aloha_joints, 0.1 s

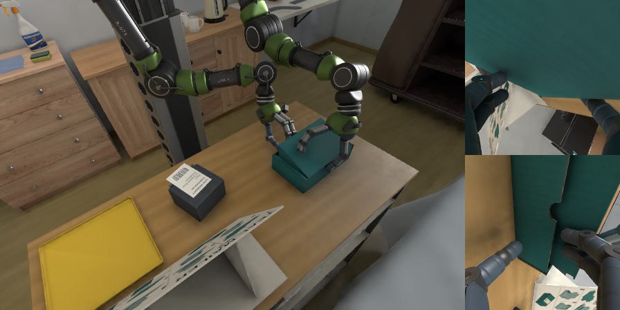R joints -43 10 86 -25 -96 50, 558 6 881, 82 -31 -48, 53 11 84, 47, tips 0 -33 145, 12 30 146, -12 31 146. L joints -9 34 57 18 -66 -131, 680 -9 904, -16 -72 -67, 79 31 -53, 85, tips 0 53 146, 12 -50 147, -12 -49 147. Torso joints 669. Base. Camera 867 -492 1430, -52 46 -72, 71 70 -8
[-0.156, 0.600, 0.995, 0.322, -1.145, -2.280, 0.68, 0.000, 0.053, 0.146, 0.012, -0.050, 0.147, -0.012, -0.049, 0.147, -0.744, 0.181, 1.498, -0.436, -1.668, 0.872, 0.37, 0.000, -0.033, 0.145, 0.012, 0.030, 0.146, -0.012, 0.031, 0.146, 0.669, 0.000, 0.000, 0.000]

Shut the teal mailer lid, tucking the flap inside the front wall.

[-0.162, 0.576, 1.025, 0.307, -1.122, -2.292, 0.67, 0.000, 0.051, 0.146, 0.012, -0.051, 0.147, -0.012, -0.050, 0.147, -0.749, 0.173, 1.514, -0.432, -1.678, 0.878, 0.42, 0.000, -0.033, 0.145, 0.012, 0.038, 0.147, -0.012, 0.033, 0.147, 0.669, 0.000, 0.000, 0.000]
